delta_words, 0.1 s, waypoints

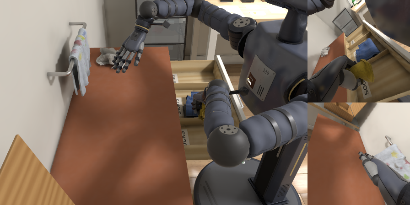R -69 648 1042, -1 100 0, -57 0 -82, 29, tips 55 104 74, 27 144 97, 4 153 102, -18 145 98, -40 123 85. L 208 760 860, 0 100 0, 12 0 -99, 10, tips 16 -33 124, 21 -59 126, 4 -56 125, -13 -52 121, -28 -53 109. Base. Camera 1550, 0 63 77, 100 0 0

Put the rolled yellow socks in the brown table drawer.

R down 1 close 1t500500500i500500500m500501500r500499501l500500500 L right 17 down 40 away 4 cw 5 close 3t500499499i500501499m500501500r500499500l500499500
